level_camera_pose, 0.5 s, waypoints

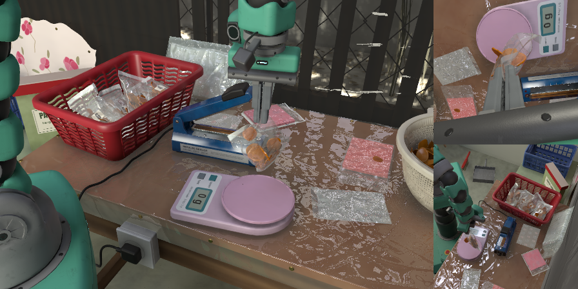R 74 363 653, 0 100 0, -97 0 24, 2. Camera 584, -1 54 84, 100 1 0
R518591413500600500403500524002

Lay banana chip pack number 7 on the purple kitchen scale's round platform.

R516598421500600500414500551004
